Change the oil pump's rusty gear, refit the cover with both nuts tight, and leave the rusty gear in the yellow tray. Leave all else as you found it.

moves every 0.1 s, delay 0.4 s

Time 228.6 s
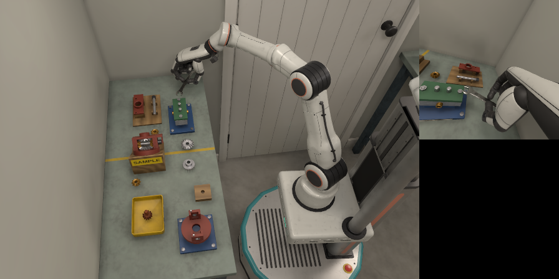C555 R468765513485598484405491529000t524553655i526580657m509564589r486561579l469559572e571689436

hold
R501499499500500500500
hold
hold
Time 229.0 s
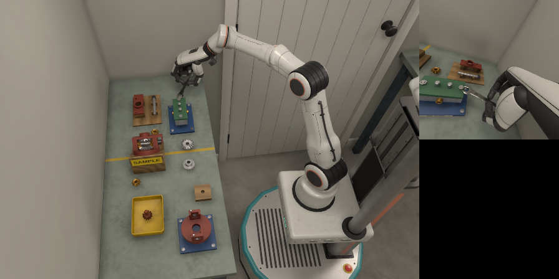C555 R467769512488598485404492528000t524553655i526580657m509564589r486561579l469559572e570689437

R500498498500501500500
R500498497
R500499497500501501500
R500499498
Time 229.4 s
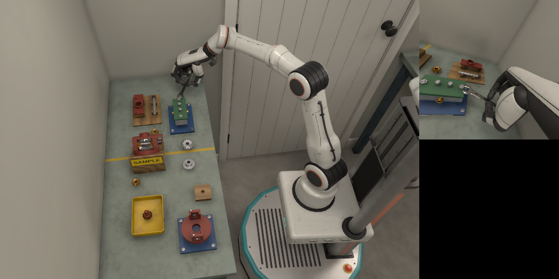C555 R467769512488598485404492528000t524553655i526580657m509564589r486561579l469559572e570689437

R498499498500499500500
R495498498500496500500
R491499499500491500500
R489499501500487500500
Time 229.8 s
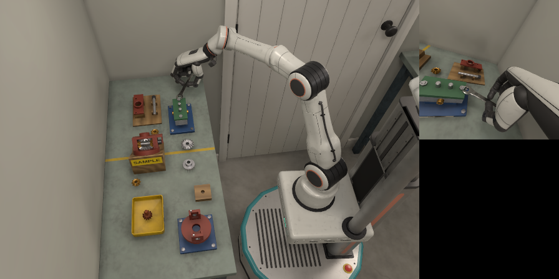C555 R467769512487598485405492529000t524553655i526580657m509564589r486561579l469559572e570689436

R488499500500485500500
R489499500500485500500
R491499499500487500500
R493499498500489500500
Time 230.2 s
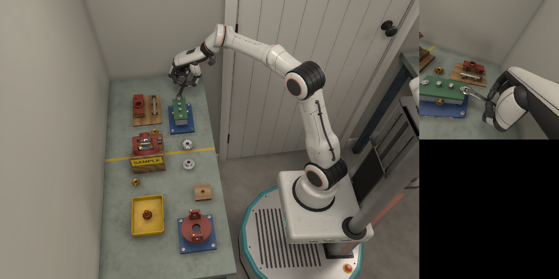C555 R464769512489598484402492517000t523553655i526580657m509564589r486561579l469559572e566693441

R496498497499493501500
R499498498499496501500
hold
R501499499
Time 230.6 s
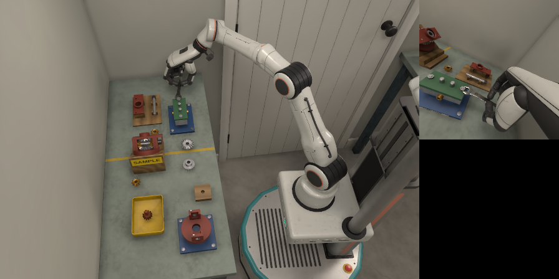C555 R459769512493598483400493497000t523553655i526580657m509564589r486561579l469559572e560700448

R501499498500500500500
hold
hold
R502498498500501500500
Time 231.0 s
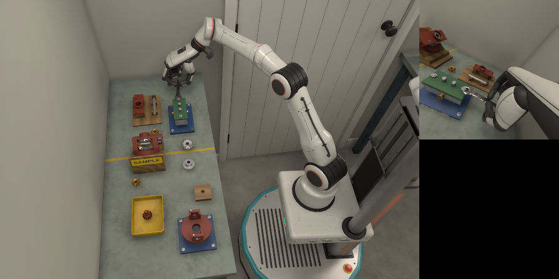C555 R459769511493598481401492493000t523553655i526580657m509564589r486561579l469559572e559702449

R502497497500502501500
R502497496500502501500
R503498497
R502499497
R502498497
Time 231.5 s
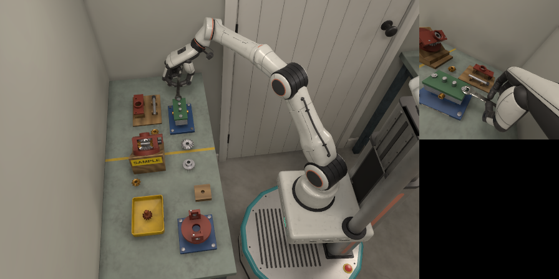C555 R459769511493598481401492494000t523553655i526580657m509564589r486561579l469559572e560701448

hold
hold
hold
R499499504500499500500
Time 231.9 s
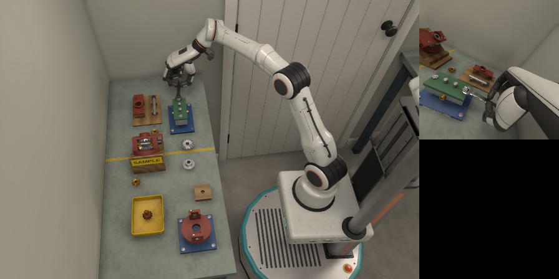C555 R460769510492598481400491495000t523553655i526580657m509564589r486561579l469559572e561699447

R498499508500498500500
R499499508500498500500
R500497505
R500493502
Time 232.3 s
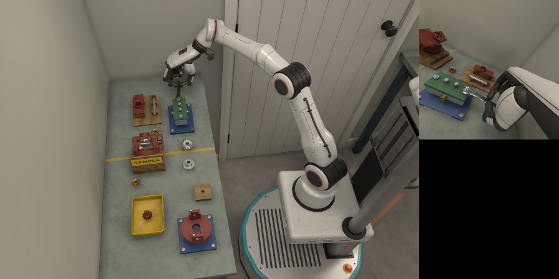C555 R459769510493598482401491494000t523553655i526580657m509564589r486561579l469559572e560700448

R501491500501502500500
R509491499501510500500
R517491498500519501500
R522493497500524501500
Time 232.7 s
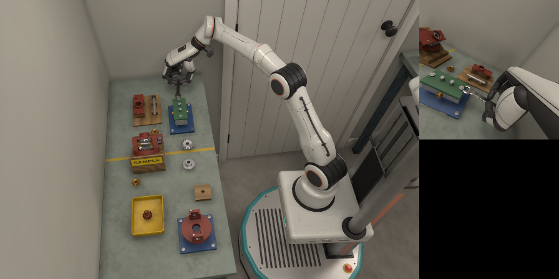C555 R459768513493598481401492493000t523553655i526580657m509564589r486561579l469559572e559703451

R520496496501523500500
R513498496501514500500
hold
hold
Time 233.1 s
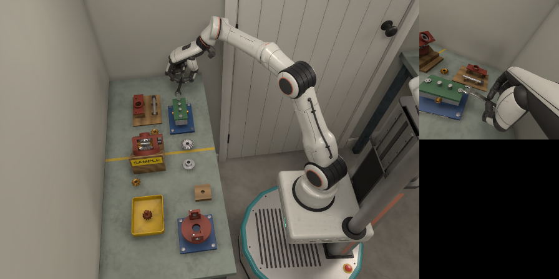C555 R464765513488598483402491517000t523553655i526580657m509564589r486561579l469559572e567693441

hold
R500501499502498499500
R499505498503496498500
R499508498503496498500
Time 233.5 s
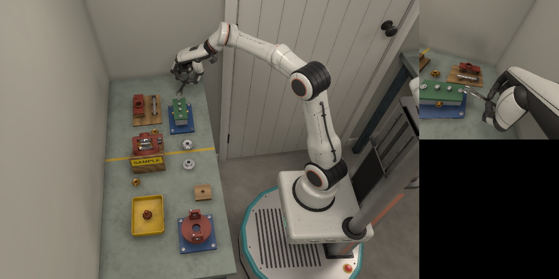C555 R467765513486598486405490529000t523553655i526580657m509564589r486561579l469559572e571688435

R499509498
R500506499
hold
hold
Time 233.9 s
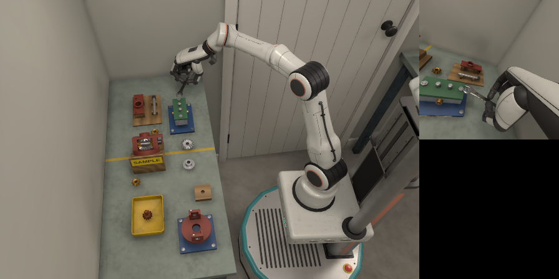C555 R467767512489599489403492524000t523553655i526580657m509564589r486561579l469559572e570689436

hold
R501499499
R501499498
hold
R500498498
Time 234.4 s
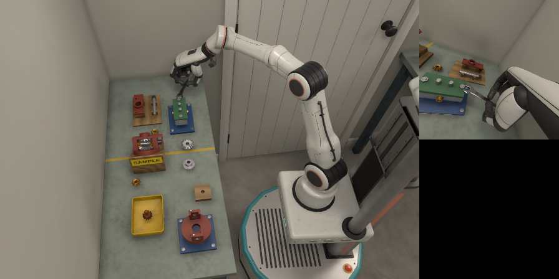C555 R467769512489599489403492524000t523553655i526580657m509564589r486561579l469559572e569689436

R498499498500499500500
R495499498500497500500
R492499499500491500500
R489499500500486500500
R489499500500485500500
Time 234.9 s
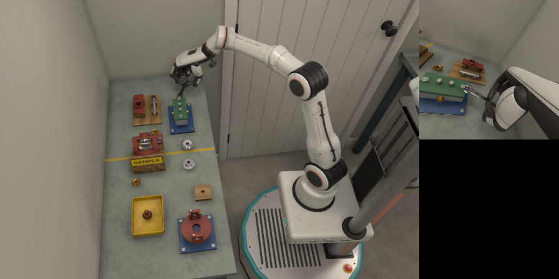C555 R466769512489599489403492524000t523553655i526580657m509564589r486561579l469559572e569689436

R489499499500486501500
R491498499500487501500
R493499498499489500500
R496499498499493500500
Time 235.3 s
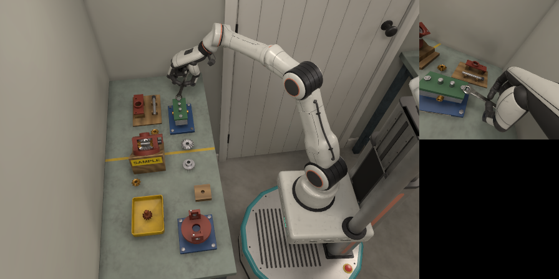C555 R462769512491599488401492509000t523553655i526580657m509564589r486561579l469559572e564695443

R499499497500496500500
R500498498500498501500
hold
hold
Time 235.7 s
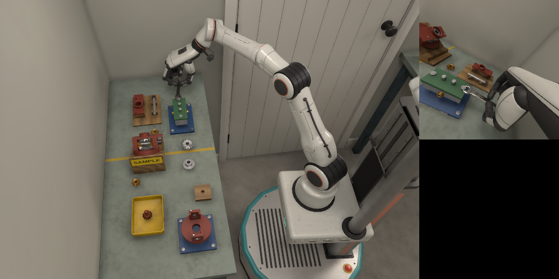C555 R459769512494599486401492491000t523553655i526580657m509564589r486561579l469559572e559701448

hold
R502497497500502500500
R503497496500503500500
R503497496
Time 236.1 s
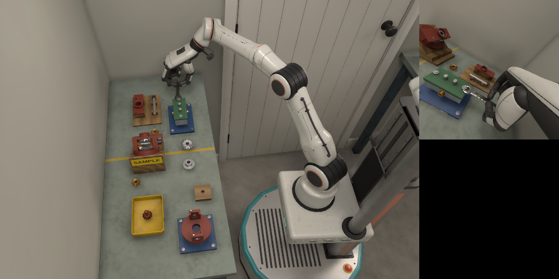C555 R458769511493599485401492488000t523553655i526580657m509564589r486561579l469559572e559702449

R503499496
hold
R502498497
hold
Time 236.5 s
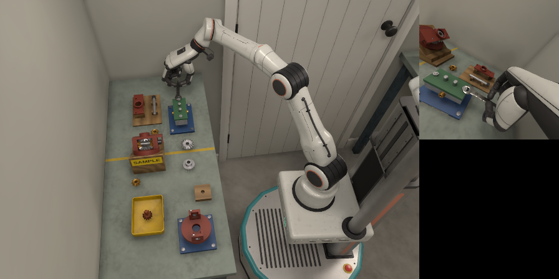C555 R459769511493599485401492491000t523553655i526580657m509564589r486561579l469559572e560700447

R501499498
hold
hold
R499498504500499500500
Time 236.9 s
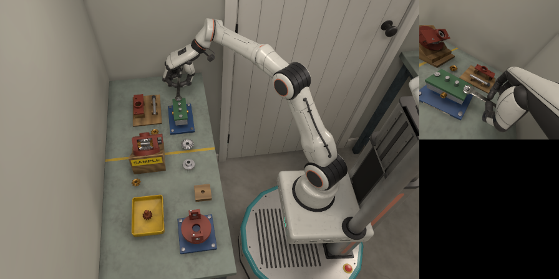C555 R459769510493599485401492491000t523553655i526580657m509564589r486561579l469559572e560699446

R498499509500498500500
R498499508500498500500
R499497505
R500493502
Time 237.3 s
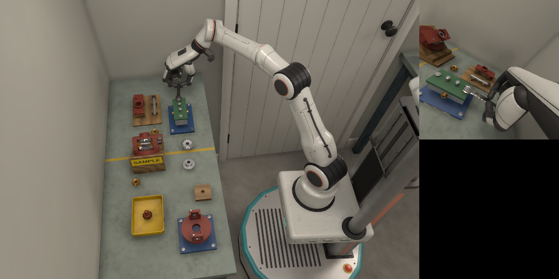C555 R459769510493599485401492490000t523553655i526580657m509564589r486561579l469559572e560700447

R502491501500502500500
R510491500500510500500
R518491499501519500500
R521492497501524501500
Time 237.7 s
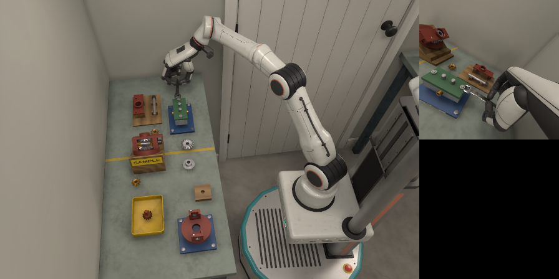C555 R458768513494599485401492488000t523553655i526580657m509564589r486561579l469559572e558703450

R519495495501523501500
R512499496501514500500
hold
hold
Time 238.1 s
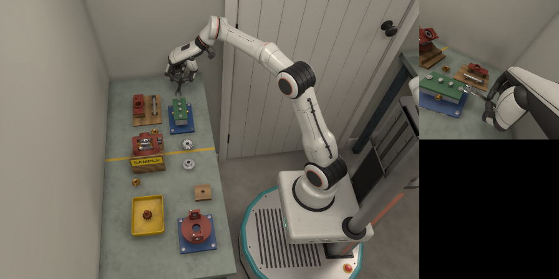C555 R464765513490599487401491513000t523553655i526580657m509564589r486561579l469559572e566693441

hold
R501502498501499498500
R500506498502498497500
R500508498502498497500
